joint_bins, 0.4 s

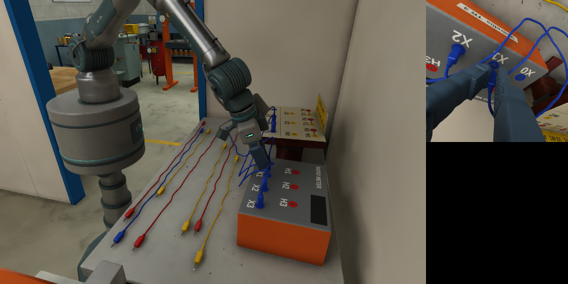R joints 40 51 80 29 36 -59, 625 -412 150, 39 5 -92, 4 100 7, 11. Torso joints 310. Base. Camera 503 -1032 532, -2 89 -46, 100 1 -2

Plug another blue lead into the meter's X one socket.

128 131 128 130 125 126 1 128 128 128 128
